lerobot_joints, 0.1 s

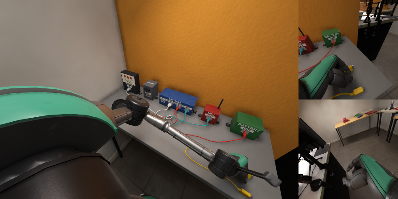R joints 37 22 -10 95 -20 -97 123, 611 -402 240, 77 -13 -63, -28 -95 -15, 10, tips 15 29 124, 15 65 125, 7 44 74, -10 40 66, -21 39 60. L joints 60 24 -94 103 13 -55 115, 431 -110 25, 2 -53 -85, -100 -6 2, 0, tips 15 -37 124, 16 -58 125, 6 -43 74, -10 -40 66, -22 -39 60. Torso joints 326. Base. Head 43 38. Camera 85 59 553, 55 54 -64, 69 -73 -3
{"right_j1.pos": 37.4, "right_j2.pos": 22.3, "right_j3.pos": -10.3, "right_j4.pos": 95.2, "right_j5.pos": -20.4, "right_j6.pos": -96.7, "right_j7.pos": 122.6, "right_grip.pos": 10, "right_thumb_x.pos": 15.4, "right_thumb_y.pos": 29.3, "right_thumb_z.pos": 124.0, "right_index_x.pos": 15.5, "right_index_y.pos": 64.5, "right_index_z.pos": 125.4, "right_middle_x.pos": 6.7, "right_middle_y.pos": 43.7, "right_middle_z.pos": 74.0, "right_ring_x.pos": -9.8, "right_ring_y.pos": 40.3, "right_ring_z.pos": 65.9, "right_little_x.pos": -21.5, "right_little_y.pos": 39.0, "right_little_z.pos": 59.6, "left_j1.pos": 59.9, "left_j2.pos": 24.3, "left_j3.pos": -94.2, "left_j4.pos": 102.8, "left_j5.pos": 13.2, "left_j6.pos": -55.1, "left_j7.pos": 114.7, "left_grip.pos": 0, "left_thumb_x.pos": 15.3, "left_thumb_y.pos": -36.5, "left_thumb_z.pos": 124.1, "left_index_x.pos": 15.9, "left_index_y.pos": -57.7, "left_index_z.pos": 125.2, "left_middle_x.pos": 6.3, "left_middle_y.pos": -43.4, "left_middle_z.pos": 74.5, "left_ring_x.pos": -10.0, "left_ring_y.pos": -40.1, "left_ring_z.pos": 66.0, "left_little_x.pos": -21.6, "left_little_y.pos": -39.0, "left_little_z.pos": 60.0, "t1.pos": 325.8, "forward.pos": 0.0, "left.pos": 0.0, "turn_left.pos": 0.0, "pan.pos": 43.3, "tilt.pos": 37.6}

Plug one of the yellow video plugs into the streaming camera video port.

{"right_j1.pos": 37.4, "right_j2.pos": 22.3, "right_j3.pos": -10.2, "right_j4.pos": 95.2, "right_j5.pos": -20.4, "right_j6.pos": -96.7, "right_j7.pos": 122.6, "right_grip.pos": 11, "right_thumb_x.pos": 15.5, "right_thumb_y.pos": 29.4, "right_thumb_z.pos": 124.1, "right_index_x.pos": 15.3, "right_index_y.pos": 63.9, "right_index_z.pos": 125.4, "right_middle_x.pos": 6.6, "right_middle_y.pos": 43.9, "right_middle_z.pos": 73.6, "right_ring_x.pos": -9.9, "right_ring_y.pos": 40.4, "right_ring_z.pos": 65.7, "right_little_x.pos": -21.4, "right_little_y.pos": 39.1, "right_little_z.pos": 59.5, "left_j1.pos": 59.7, "left_j2.pos": 23.9, "left_j3.pos": -93.9, "left_j4.pos": 101.6, "left_j5.pos": 12.6, "left_j6.pos": -54.6, "left_j7.pos": 114.8, "left_grip.pos": 0, "left_thumb_x.pos": 15.4, "left_thumb_y.pos": -36.4, "left_thumb_z.pos": 124.1, "left_index_x.pos": 15.8, "left_index_y.pos": -57.9, "left_index_z.pos": 125.5, "left_middle_x.pos": 6.4, "left_middle_y.pos": -43.5, "left_middle_z.pos": 74.3, "left_ring_x.pos": -9.4, "left_ring_y.pos": -40.2, "left_ring_z.pos": 66.0, "left_little_x.pos": -21.3, "left_little_y.pos": -38.9, "left_little_z.pos": 60.2, "t1.pos": 325.7, "forward.pos": 0.1, "left.pos": 0.0, "turn_left.pos": 0.0, "pan.pos": 43.3, "tilt.pos": 37.5}
